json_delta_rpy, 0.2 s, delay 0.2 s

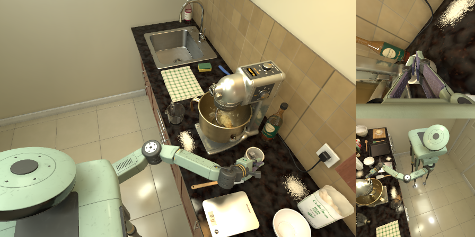R 142 -824 99, 25 -89 -39, -60 18 -78, 2. Camera -204 -303 1037, 60 -19 -78, -30 -95 0

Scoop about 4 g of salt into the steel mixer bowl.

{"arm": {"position": {"x": -5.5, "y": 1.7, "z": -4.6}, "rotation": {"roll": -1.5, "pitch": -4.4, "yaw": 0.0}, "grip": 0.00}}
